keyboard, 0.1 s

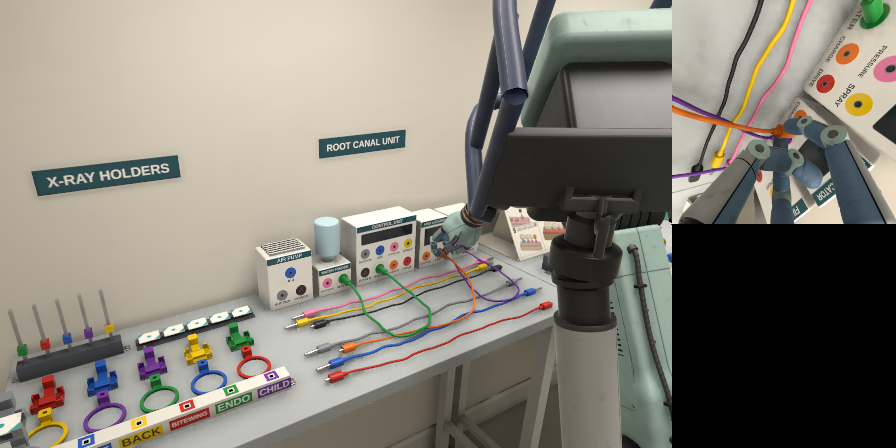R 270 485 1053, -28 81 51, -39 -58 71, 19, tips 0 28 102, 12 2 145, -11 2 145. Base. Camera 553, -1 36 93, 100 2 0

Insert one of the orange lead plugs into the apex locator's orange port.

> a3 f6 w3 x15
